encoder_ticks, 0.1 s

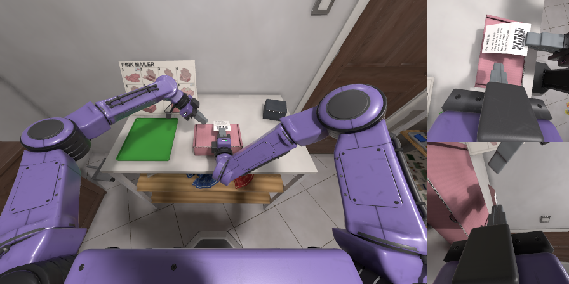R joints 116 8 43 120 -128 -108 83, 545 -40 148, 99 0 -14, 14 0 99, 0. L joints 97 30 78 71 -29 -72 -39, 609 43 152, 0 -62 -79, -100 -1 0, 0. Torso joints 703. Base. Head 0 52. Camera 125 -1 612, 61 0 -79, 0 -100 0
3365,2141,2541,3409,588,820,2995,0,3155,2385,2933,2854,1722,1225,1601,0,703,0,0,2048,2047,2640

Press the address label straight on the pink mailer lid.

3352,2136,2536,3409,586,805,3010,4,3155,2383,2933,2853,1722,1225,1601,0,703,0,0,2048,2047,2640
